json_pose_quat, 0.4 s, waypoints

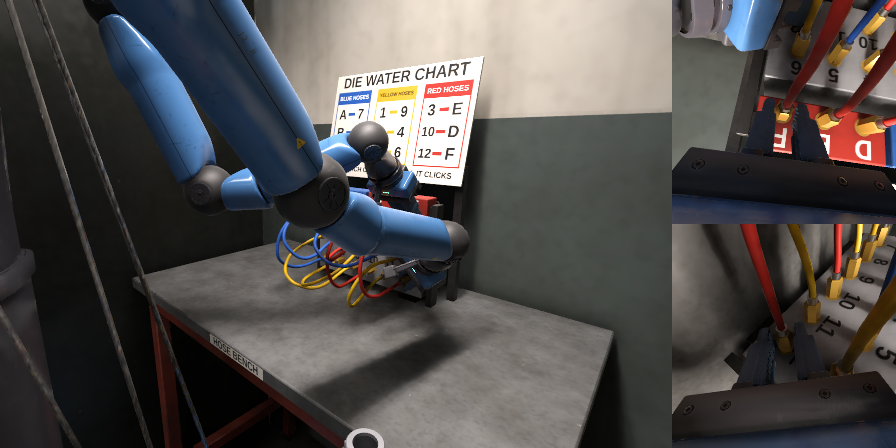R 614 50 65, 17 75 -63, -27 65 71, 25. L 615 47 225, 66 25 -70, -36 93 -1, 22. Base. Camera 109 -599 384, 43 87 -22, 90 -44 1
{"right": {"position": [0.614, 0.050, 0.065], "rotation": [0.134, -0.089, 0.900, 0.406], "gripper": 0.025}, "left": {"position": [0.615, 0.047, 0.225], "rotation": [0.378, -0.172, 0.907, 0.069], "gripper": 0.022}, "base": [0.000, 0.000, 0.000]}

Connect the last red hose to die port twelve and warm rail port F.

{"right": {"position": [0.612, 0.048, 0.066], "rotation": [0.134, -0.088, 0.900, 0.405], "gripper": 0.030}, "left": {"position": [0.611, 0.046, 0.226], "rotation": [0.377, -0.173, 0.907, 0.069], "gripper": 0.030}, "base": [-0.001, 0.000, 0.000]}
